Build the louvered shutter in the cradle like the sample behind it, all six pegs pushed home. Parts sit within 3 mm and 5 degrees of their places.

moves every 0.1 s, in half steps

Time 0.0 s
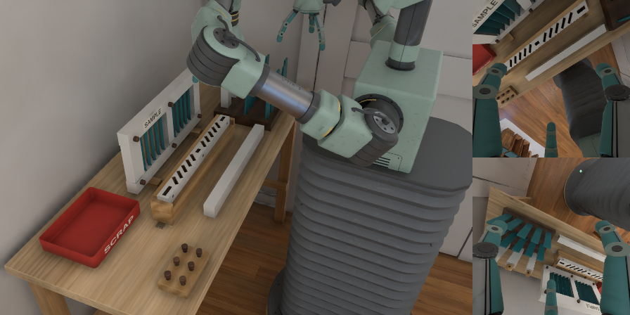C538 R559634581500600500457500410142t500418647i571541647m429541647e613600618 L496633508500600500542500591142t500582647i571459647m429459647e492586438

R501498496 L501498496
B502504506
B507513521
B513525540
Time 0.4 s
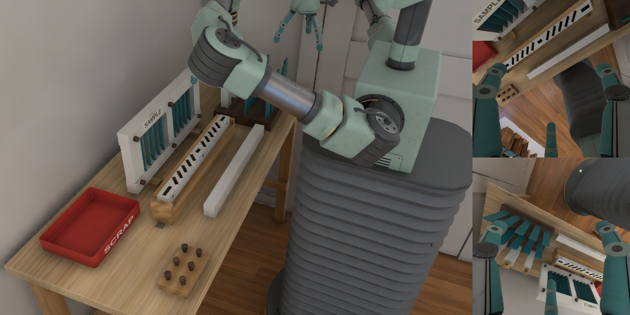C538 R554634579499600499460499408142t500418647i571541647m429541647e609600617 L494632503500600499539501592142t500582647i571459647m429459647e492586435

R492496489 L492500489 B516533552
B516534552
B513526540
B507513520
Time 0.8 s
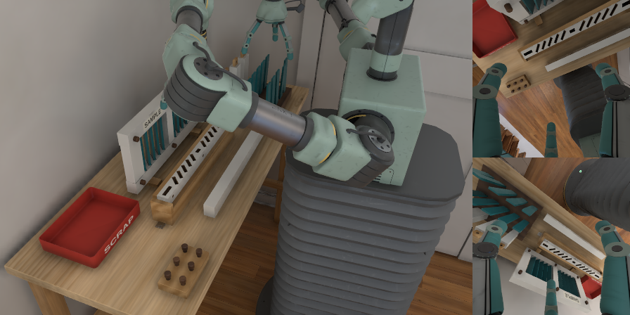C538 R528633559501600501473501404142t500418647i571541647m429541647e579599607 L477634476501600501527499596142t500582647i571459647m429459647e488586411

hold
hold
hold
hold
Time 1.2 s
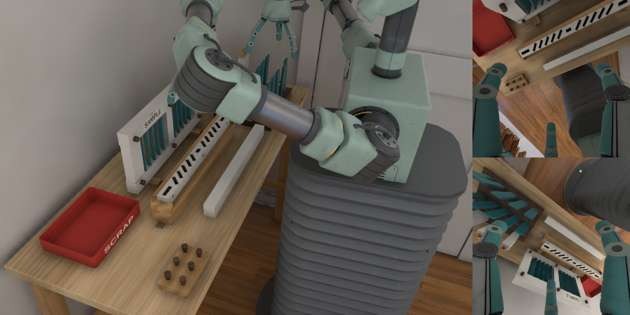C538 R533634564499600499472499404142t500418647i571541647m429541647e579600607 L482632481499600499528501596142t500582647i571459647m429459647e488585411

hold
hold
hold
hold
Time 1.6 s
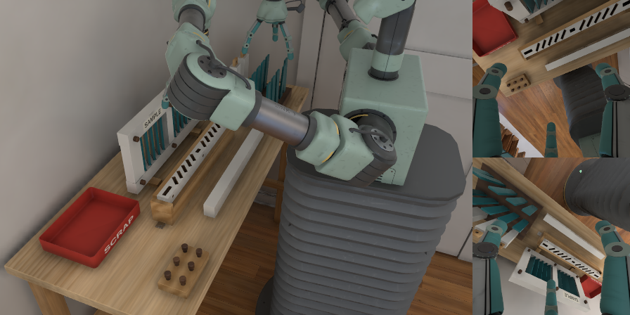C538 R529634561501600500473500404142t500418647i571541647m429541647e578600606 L479633478501600500527500596142t500582647i571459647m429459647e488586410

hold
hold
hold
hold
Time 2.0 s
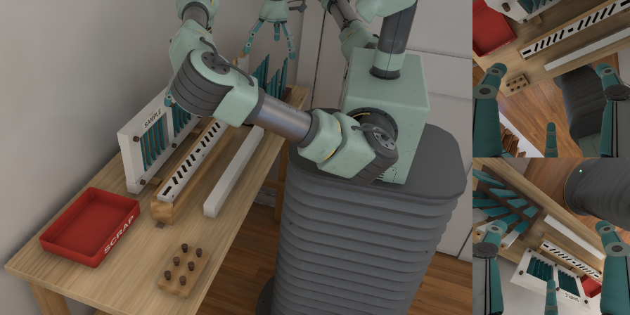C538 R531634562500600500472500404142t500418647i571541647m429541647e578600607 L480633479500600500527500596142t500582647i571459647m429459647e488586410

hold
R497502522500488500500t500504500i497498500m503498500 L508500471506500501500
R493510551500474500500t500505501i494497502m506497502 L518502446514500504500
R483518589500456500500t500516504i478488505m522488505 L527504409523500505500
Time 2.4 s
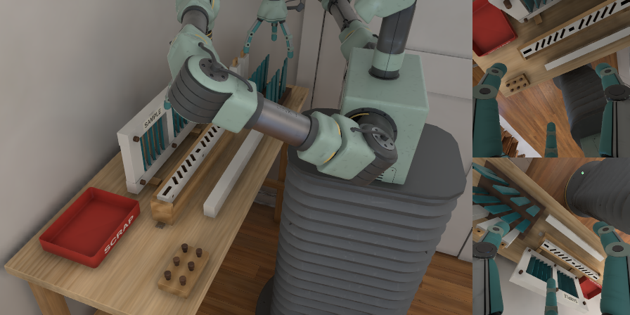C538 R530635566500600499479499402138t500423647i566538648m433538648e580600607 L481633475499600503527497596142t500582647i571459647m429459647e488587407

R478522612500442500500t500505499i496498499m504498499 L533508379529500508500
R474526628502432500500t500507499i495497498m505497498 L536510360535500507500
R473528636502428502500t500504498i499499497m501499497 L539512352535500509500
R472530641502426502500t500506499i494496498m506496498 L539512352537500507500
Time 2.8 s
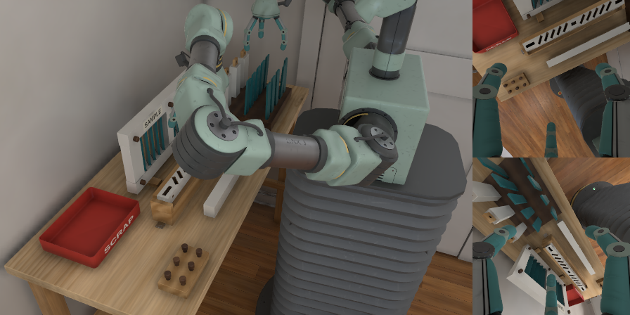C538 R525639584500600499512499401116t500433647i557533647m443533647e586603609 L486635456495598520528482594142t500582647i571459647m429459647e492595381

R472530643502426502500t500508499i492495499m508495499 L541512352535500509500
R471530645502426500500t500509499i491495499m509495499 L541512352537500507500
R471532645502426500500t500508500i490494500m510494500 L541512352535500509500
R471532645504424501500t500507500i489494500m511494500 L539514352535500509500
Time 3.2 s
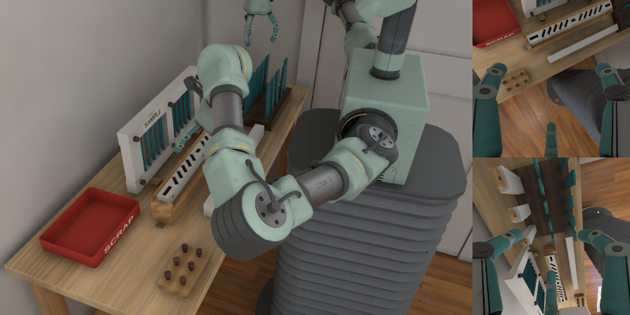C538 R521644606501600499548499412092t500443646i546526646m454526646e588604610 L492636435491592539529465589142t500582647i571459647m429459647e507609352

R472530643502424502500t500506500i489494500m511494500 L539512356535500509500
R471530645502424502500t500507500i490494500m510494500 L534512374531500506500
R471530645502426502500t500508500i490494500m510494500 L528508399525500506500
R470532643504426503500t500509500i490494500m510494500 L519504434
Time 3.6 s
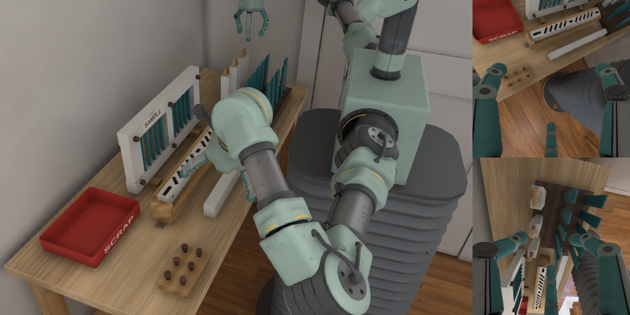C538 R516648627500600499578499437067t500452646i534519647m466519647e584604609 L496638417488584553531453582142t500582647i571459647m429459647e532622334

R471538635504430501500t500512500i490494500m510494500 L511502465
R477546606504446501500t500512500i490494500m510494500
R484552572502462500500t500512500i495497500m505497500
R493542537t500512500i496498500m504498500
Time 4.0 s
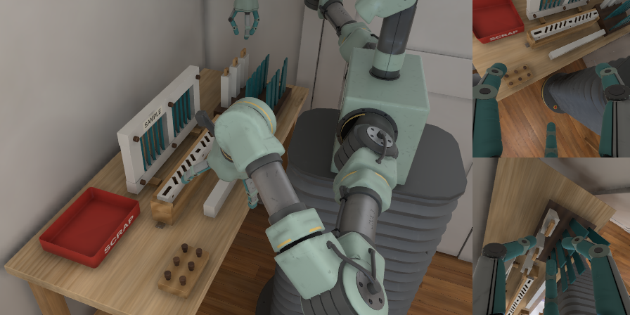C538 R513656643501600499592499461043t500467647i524514647m476514647e573605607 L497638414487583554531451582142t500582647i571459647m429459647e538625331

Rt500510500
Rt500508497i486492495m514492495
Rt500502500i498499500m502499500
Rt500507498i492495497m508495497
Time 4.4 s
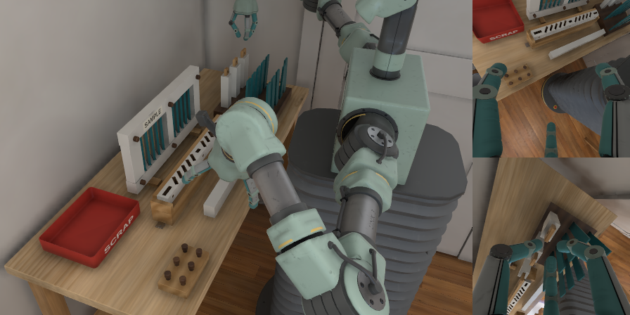C538 R513658645500600500593500463026t500475645i517510645m483510645e572607607 L497638414487583554531451582142t500582647i571459647m429459647e538625331

R500498498t500517494i484491491m516491491
Rt500500501i500500501m500500501
Ri509505504m491505504
R503496496 L502496498
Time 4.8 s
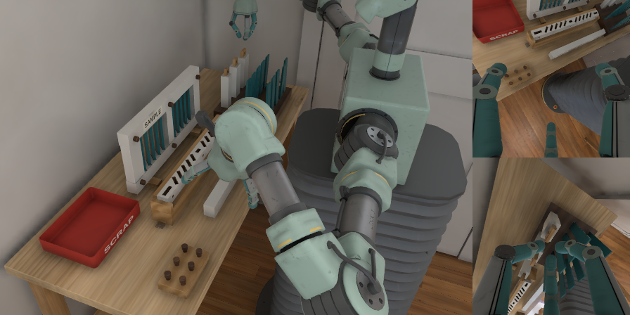C538 R512658645500600500593500463018t500480645i514508644m487508644e571607607 L497638414487583554531451582142t500582647i571459647m429459647e538625331

R505494497 L504496499
hold
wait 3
L500498498
L498500500502498500500
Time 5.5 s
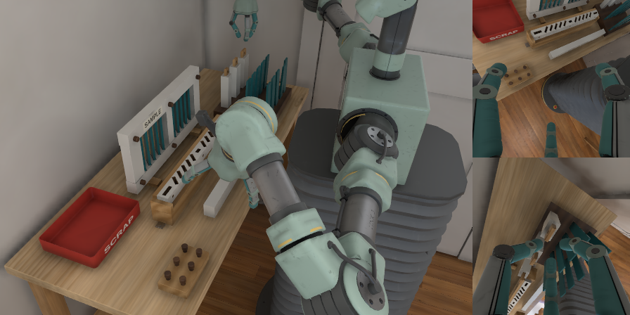C538 R513658644500600500593500463031t500476646i521512647m479512646e572607607 L497638414487583554531451582142t500582647i571459647m429459647e538625331

L490502501502498502500
L481508503503496507500
L471512506505494509500
L462518509506492513500
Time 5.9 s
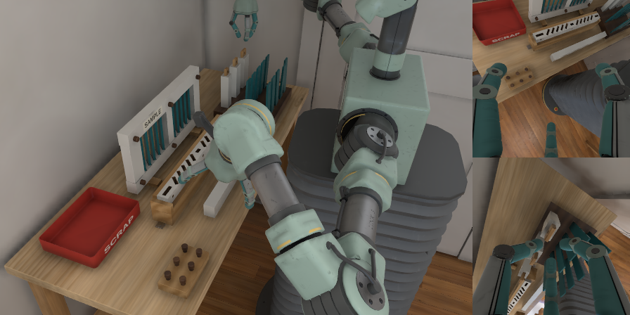C538 R513658644500600500593500463031t500476646i521512647m479512646e572607607 L495639415485582555531451582142t500582647i571459647m429459647e538625331

L452524509508492515500
L446528511508490517500
L438532511509490520500
L434536513509490523500
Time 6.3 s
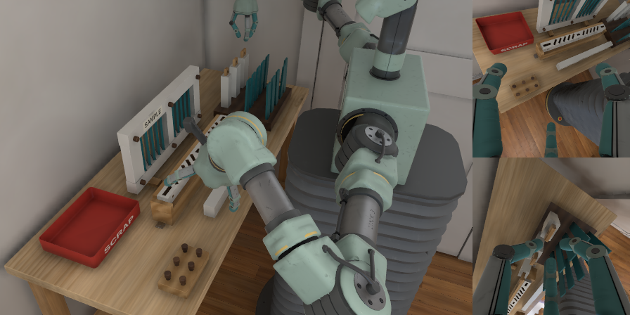C538 R513658644500600500593500463031t500476646i521512647m479512646e572607607 L488643416477579557531450581142t500582647i571459647m429459647e539626331

L431538515510490526500
L433542515512490528500
L435542515514492530500
L439544516516492533500
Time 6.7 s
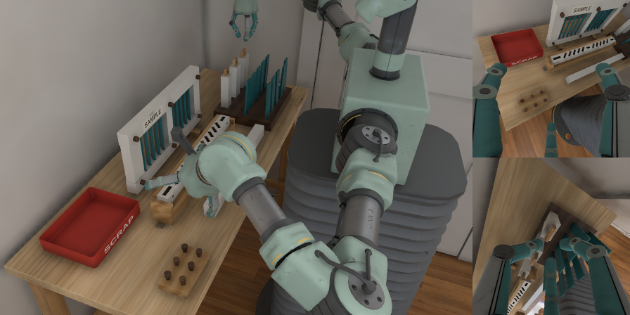C538 R512658644500600500593500463031t500476646i521512647m479512646e572607607 L476649419463571560534450580142t500582647i571459647m429459647e540627331

L445542514516494533500
L453542516518498533500
L465540517520500533500
L477540519519504535500
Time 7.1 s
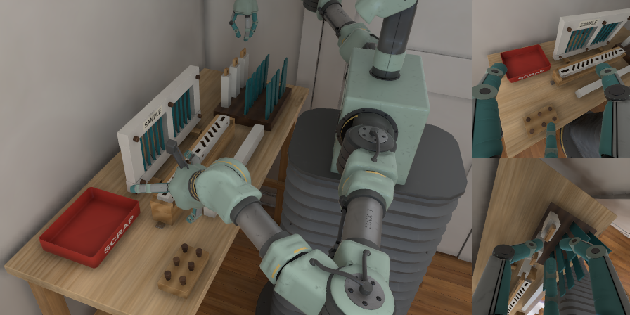C538 R513658644500600500593500463031t500476646i521512647m479512646e572607607 L467656422451558565540449576142t500582647i571459647m429459647e542628330

L491536521522506533500
L505532523522510533500
L519528523524512532500e511500495
L531524525524516530500e510496497
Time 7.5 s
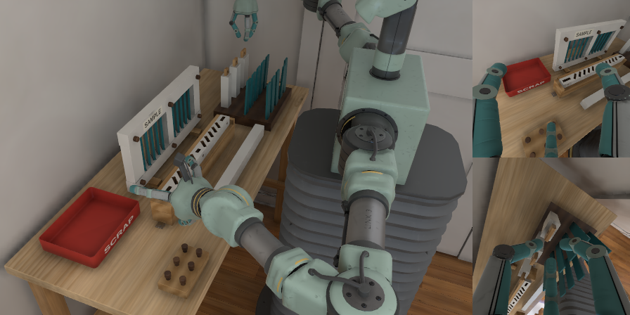C538 R513658644500600500593500463031t500476646i521512647m479512646e572607607 L466661425445542572552449569142t500582647i571459647m429459647e544629329

Re496498497 L545522525524518528500e510494497
L555518524525520526500e511496495
L566514521525522522500e510498497
Re494498497 L572508520525524520500e508496497
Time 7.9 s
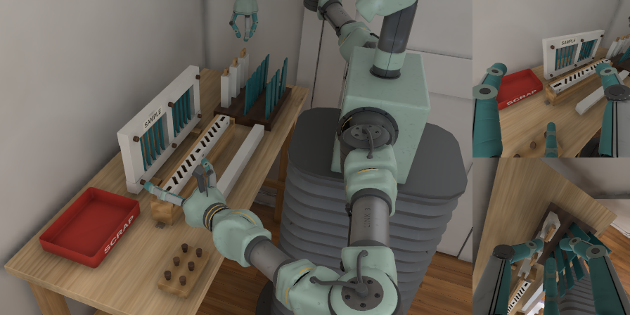C538 R513658645500600500593500463031t500476646i521512647m479512646e572606607 L473664429448525582565449557142t500582647i571459647m429459647e547629329

L576504517526524518500e508496499
L581502515526524516500e506496499
L581498513524522514500e506496501
L578494509523522511500e506494501
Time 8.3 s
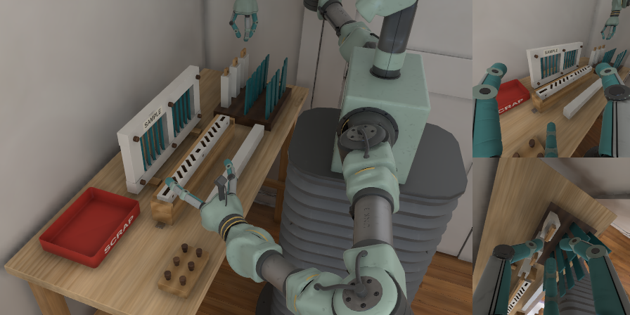C538 R513658644500600500593500463031t500476646i521512647m479512646e572606607 L484664432456510589575449542142t500582647i571459647m429459647e549628328

L574494506521520511500e502494502
L566492503517518508500
L558492502515516506500
L546492501511514506500
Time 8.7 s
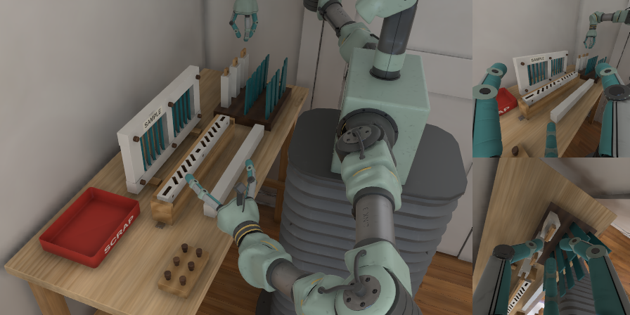C538 R513658644500600500593500463031t500476646i521512647m479512646e572607607 L495663433465499594581449530142t500582647i571459647m429459647e550627328

L536494499510510503500
L526496500
L516498498504504503500
L508498499
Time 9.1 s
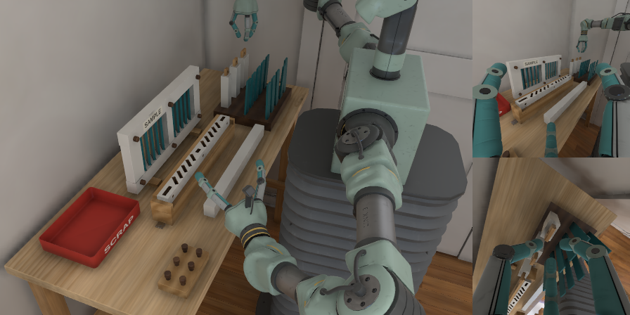C538 R513658644500600500593500463031t500476646i521512647m479512646e572606607 L499662433469495595583449524142t500582647i571459647m429459647e550626328

hold
hold
hold
R502520500
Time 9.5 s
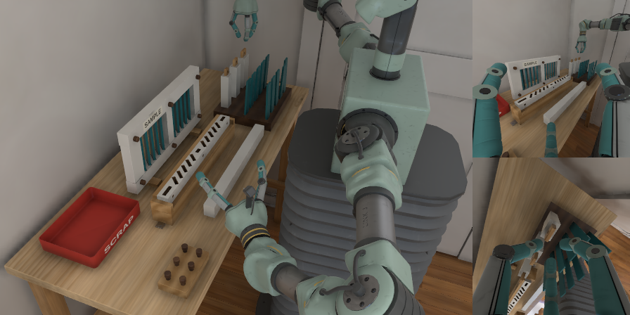C538 R513658644500600500593500463031t500476646i521512647m479512646e572607607 L500662433469494595583450524142t500582647i571459647m429459647e550626328

R502542500
R504564503
R504572503
R504572501
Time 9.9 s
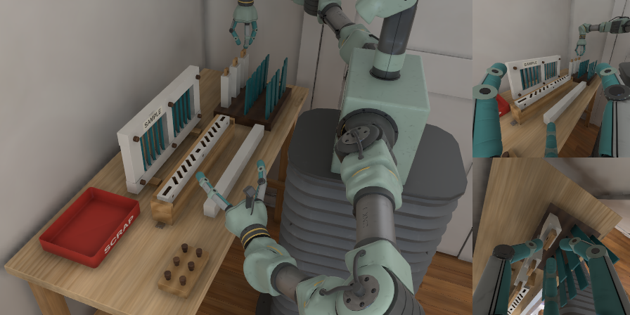C538 R513667645500600500593500463031t500476646i521512647m479512646e572610608 L500662433469494595583450524142t500582647i571459647m429459647e550626328

R502564498
R502544498
hold
hold
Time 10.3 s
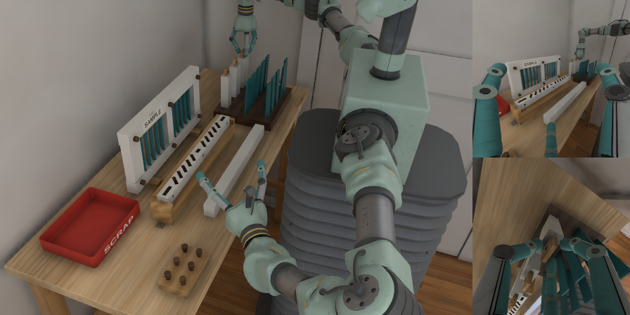C538 R513674645500600500593500463031t500476646i521512647m479512646e573615609 L500662433469494595583450524142t500582647i571459647m429459647e550626328

Rt500504500i497498500m503498500
R502498498t500505500i496498500m504498500
Rt500505500i496498500m504498500
Rt500505500i496498500m504498500
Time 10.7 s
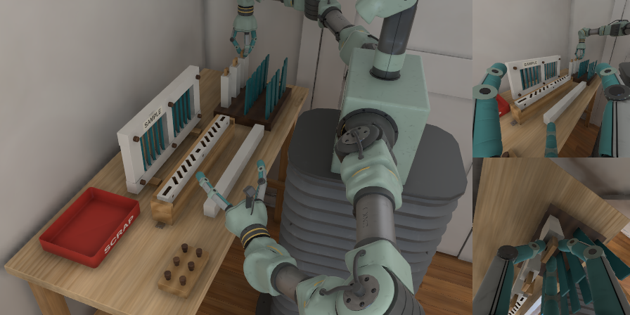C538 R513674645500600500593500463023t500481646i517510647m483510647e573615609 L500662433469494595583450524142t500582647i571459647m429459647e550626328

Rt500505500i496498500m504497500
Rt500505500i496497500m504497500
Rt500505500i496497500m504497500
Rt500499500i495497500m505497500
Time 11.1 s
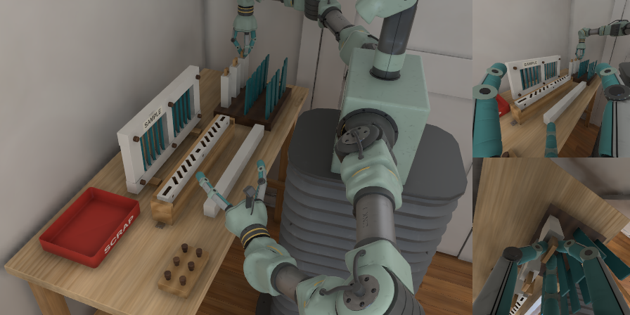C538 R513674645500600500593500463014t500486647i513508647m487508647e573615609 L500662433469494595583450524142t500582647i571459647m429459647e550626328

Rt500501499i499499499m501499499
Rt500510495i490494494m510494494
Rt500519491i482489488m518489488
Rt500523487i477485483m523485483
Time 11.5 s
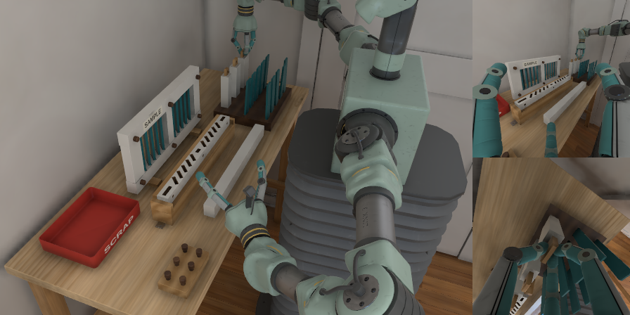C538 R513674645500600500593500463004t500487646i506507644m494507644e573615609 L500662433469494595583450524142t500582647i571459647m429459647e550626328

Rt500522487i483485486m517485486
Rt500522487
R502492498t500521488i485485487
R502474498i485484487m515484487
R502452498
R509426493
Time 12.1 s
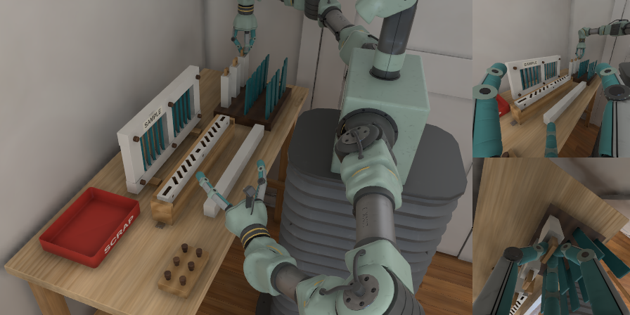C538 R513672645500600500593500463003t500487646i506506644m494506644e573614609 L500662433469494595583450524142t500582647i571459647m429459647e550626328

R518408486t500522487i486484487m514484487
R542404463
R557412437
R544432405i487483488
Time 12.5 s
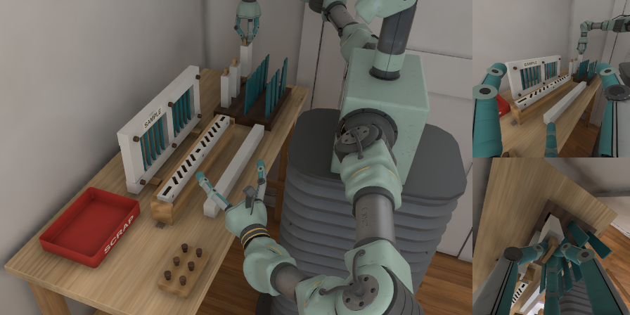C538 R515661643500600500593500463003t500487646i506506644m494506644e579608609 L499662433469494595583450524142t500582647i571459647m429459647e550626328

R513456381m513483488
R477472363
R456482354500500500500
R446486351t500523486i489483488m512483488
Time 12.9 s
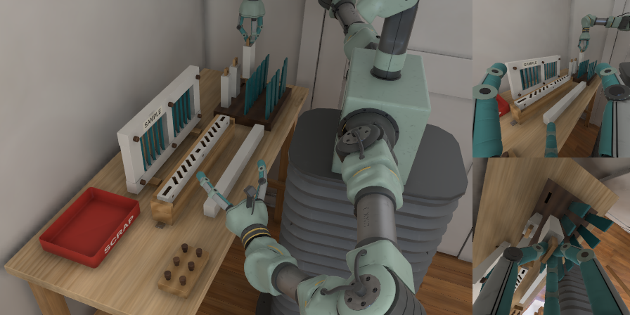C538 R516654623500600500593500463003t500487646i506506644m494505644e585606610 L500662433469494595583450524142t500582647i571459647m429459647e550626328

R446486351
R448486351
R448486353
R448488353i490483489m511483489
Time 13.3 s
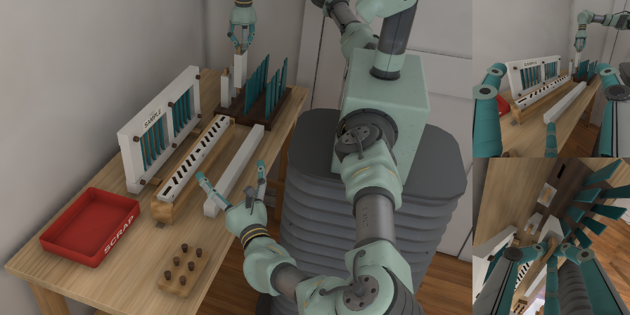C538 R508652601500600501593500463003t500487646i506505644m494505644e578604608 L500662433469494595583450524142t500582647i571459647m429459647e550626328

R446490353
R446492351
R446494351t500523485i491482489m510483489
R446494351
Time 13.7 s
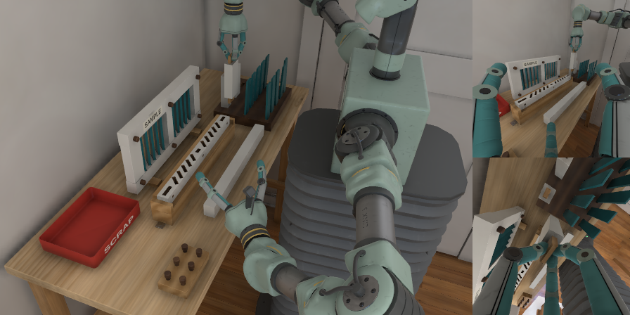C538 R501651582500600501593500463003t500487646i506505644m494505644e565602603 L499663433469494595583450524142t500582647i571459647m429459647e550626328

R446496351e399482443
R447496349t500524485i492482490m509483490
R447498349
R447498349
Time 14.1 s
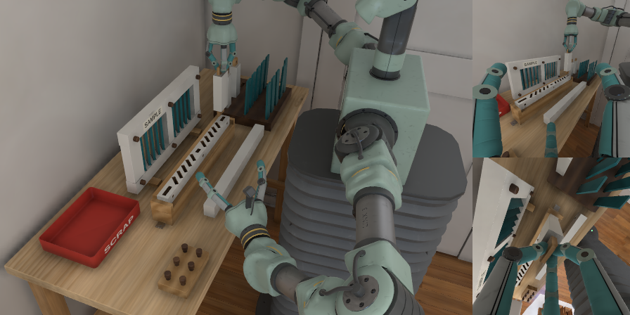C538 R491651557500600501593500463003t500487646i506505644m494505644e550599594 L499662433469494595583450524142t500582647i571459647m429459647e550626328

R446498351
R446498351i493482491m508482491
R446496351
R448498351
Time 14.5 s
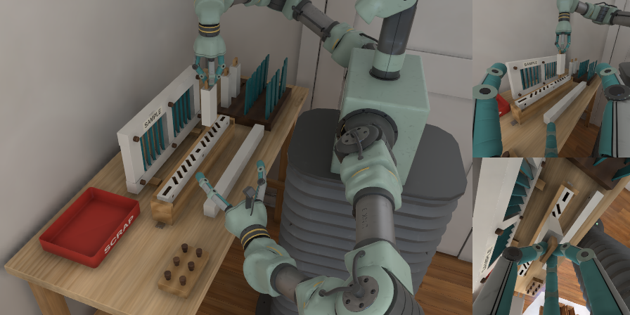C538 R484651537500600501593500463003t500487646i506505644m494505644e535598581 L499663433469494595583450524142t500582647i571459647m429459647e550626328

R448496351
R448498351
R448498351
R446496351
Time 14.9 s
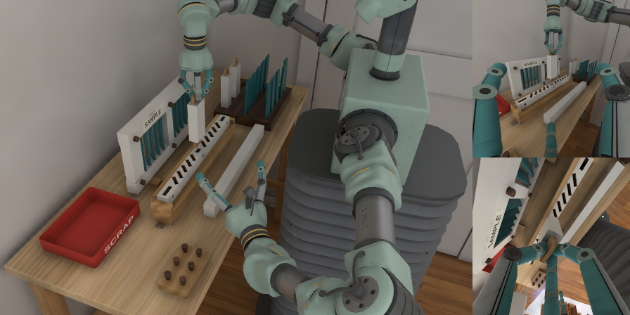C538 R474651512500600501593500463003t500487646i506505644m494505644e522598563 L499663433469494595583450524142t500582647i571459647m429459647e550626328

R446496351
R446496353
R448498353t500522488i481488484m519488484
R448498353
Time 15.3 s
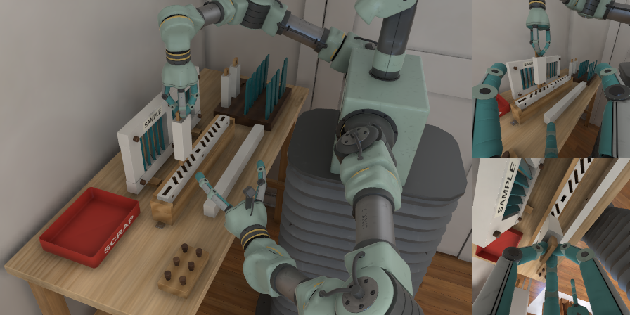C538 R466651490500600501593500463003t500487646i506505644m494505644e514598541 L499663433469494595583450524142t500582647i571459647m429459647e550626328

R451498358
R459502377
R469506403
R482506439
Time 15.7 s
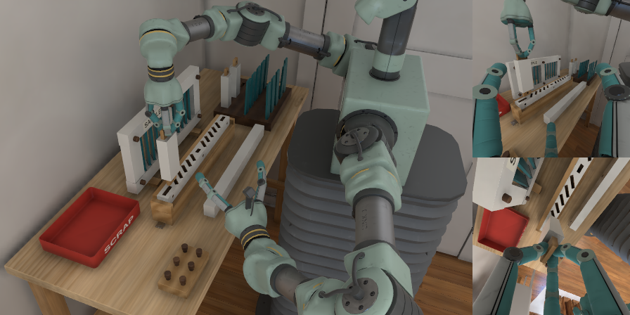C538 R458652470500600501593500463003t500487646i505506644m495506644e511600516 L499663432469494595583450524142t500582647i571459647m429459647e550626328

hold
hold
R502498500500500502500m518485485
hold
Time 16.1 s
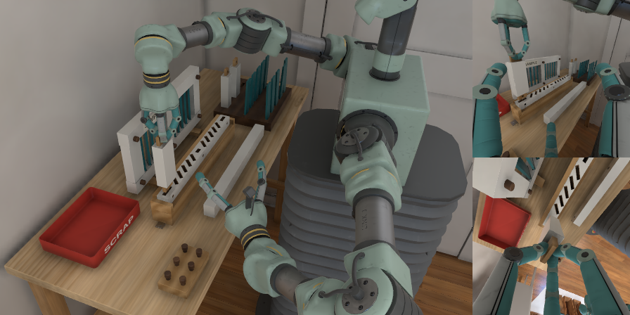C538 R457652466500600500593500463003t500487646i505506644m495506644e511601511 L499663433469494595583450524142t500582647i571459647m429459647e550626328

hold
hold
hold
hold
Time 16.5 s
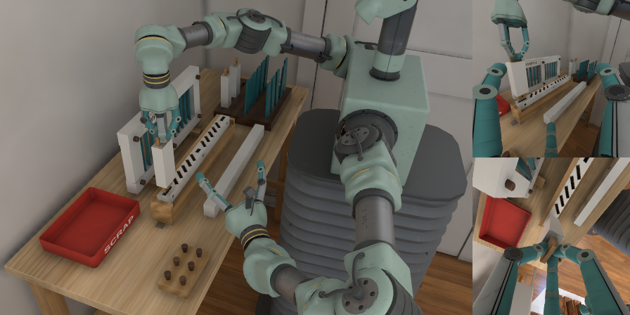C538 R457652466499600500593501463003t500487646i505506644m495506644e511601511 L499663432469494595583450524142t500582647i571459647m429459647e550626328

R505496505
hold
R505496505
hold
hold
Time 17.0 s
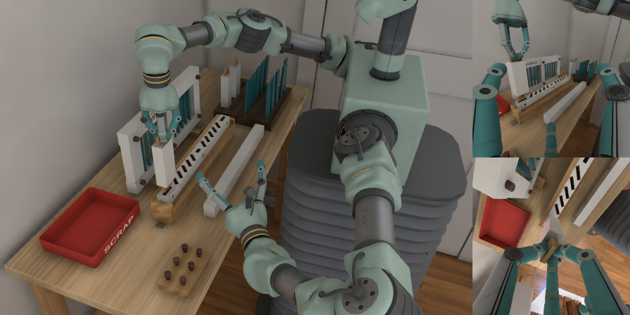C538 R457652466499600500593501463003t500487646i505506644m495506644e511601511 L499663433469494595583450524142t500582647i571459647m429459647e550626328

R506498503
R505502505500498502500
R505506505
R505510505
R503512505500498502500
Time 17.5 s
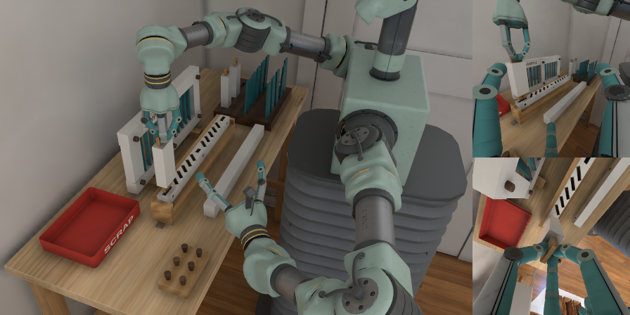C538 R457653466499600500593501464003t500487646i505506644m495506644e511601513 L499663433469494595583450524142t500582647i571459647m429459647e550626328

R504512503
R504512503t500521487m517485485
R504512503
R504512503
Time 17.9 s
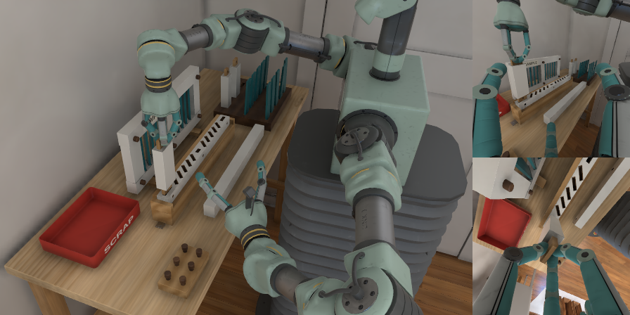C538 R457655466498600500593502465003t500487646i505506644m494506644e511602514 L499663433469494595583450524142t500582647i571459647m429459647e550626328

R504512503
R504514503
R504514503
R504514503
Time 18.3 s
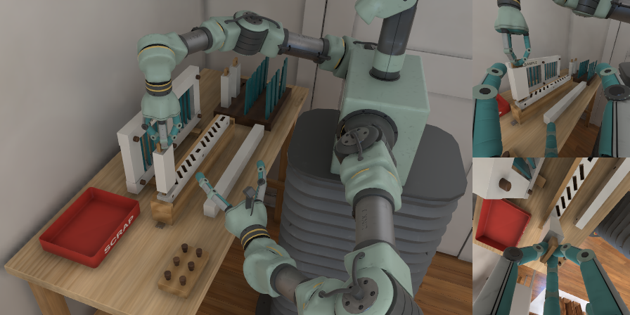C538 R457658466498600500593502465003t500487646i505506644m494506644e510604514 L499663433469494595583450524142t500582647i571459647m429459647e550626328

R504512503
R504512503
R504512501m516484485
R506512501
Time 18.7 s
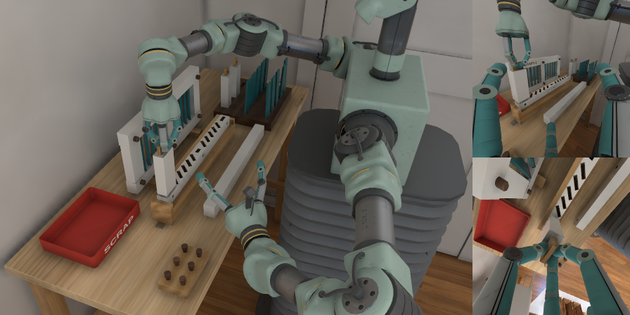C538 R457660466498600500593502464003t500487646i505506644m494506644e510605515 L499663433469494595583450524142t500582647i571459647m429459647e550626328

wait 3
R504498503
hold
hold
Rt500511494i490493493m509491493
